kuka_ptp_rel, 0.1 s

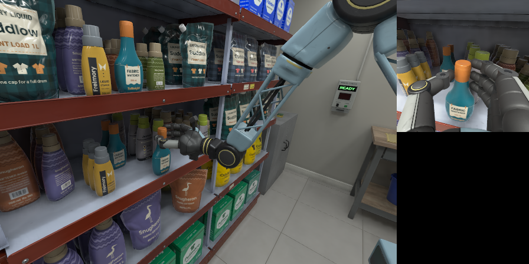R joints 17 31 4 124 -15 -62 95, 852 -129 167, 100 -1 -5, -1 -100 0, 31, tips 0 -29 175, 30 25 177, 0 25 177, -30 28 178. Torso joints 542. Base. Camera 418 406 444, 44 -83 -35, -87 -49 6

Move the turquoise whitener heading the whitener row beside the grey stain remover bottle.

PTP_REL {A1 -0.15, A2 0.10, A3 0.06, A4 -0.06, A5 0.23, A6 0.01, A7 -0.13}
GRIP(16.9)
SET_thumb({thumb_x 0.0, thumb_y -5.1, thumb_z 1.1})
SET_index({index_x 0.0, index_y 2.5, index_z 0.5})
SET_middle({middle_x 0.0, middle_y 3.0, middle_z 0.5})
SET_ring({ring_x 0.0, ring_y 4.0, ring_z 1.0})
